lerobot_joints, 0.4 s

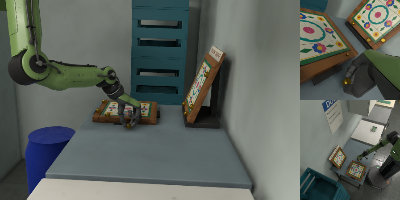R joints -16 20 99 -50 34, 388 -306 862, 0 0 -100, 93 -38 0, 14, tips 15 30 124, 24 60 125, 6 58 126, -10 41 61. Torso joints 895. Base. Camera -405 -1113 1283, 72 64 -27, 67 -74 3
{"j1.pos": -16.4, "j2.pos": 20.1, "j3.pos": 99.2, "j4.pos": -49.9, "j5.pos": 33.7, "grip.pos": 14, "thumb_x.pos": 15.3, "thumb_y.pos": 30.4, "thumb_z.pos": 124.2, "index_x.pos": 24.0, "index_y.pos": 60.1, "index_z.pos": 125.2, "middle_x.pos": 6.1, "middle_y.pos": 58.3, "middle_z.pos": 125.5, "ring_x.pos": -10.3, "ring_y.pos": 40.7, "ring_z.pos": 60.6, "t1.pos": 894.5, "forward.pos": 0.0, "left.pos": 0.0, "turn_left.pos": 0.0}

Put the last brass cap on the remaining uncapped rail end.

{"j1.pos": -16.5, "j2.pos": 21.7, "j3.pos": 105.3, "j4.pos": -55.8, "j5.pos": 35.0, "grip.pos": 0, "thumb_x.pos": 16.0, "thumb_y.pos": 39.1, "thumb_z.pos": 122.1, "index_x.pos": 23.4, "index_y.pos": 57.1, "index_z.pos": 124.3, "middle_x.pos": 5.6, "middle_y.pos": 54.1, "middle_z.pos": 124.0, "ring_x.pos": -10.4, "ring_y.pos": 42.5, "ring_z.pos": 55.9, "t1.pos": 894.5, "forward.pos": 0.0, "left.pos": 0.0, "turn_left.pos": 0.0}
